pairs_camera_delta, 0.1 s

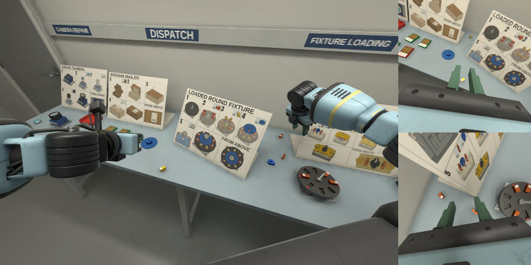R 460 -14 673, 43 61 67, 31 60 -74, 44. L -201 15 465, 8 -10 99, 100 6 -7, 20. Base. Head -12 40. Camera 575, 0 -77 -64

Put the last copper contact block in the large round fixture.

R: position x=-2 y=-23 z=+23 rotation rx=+1.0 ry=-6.3 rz=-7.2 | L: position x=+0 y=+0 z=+0 rotation rx=+0.0 ry=+0.0 rz=+0.1 | base forward=+0 left=+0 turn_left=+0.0 | head pan=+0.1 tilt=+0.0
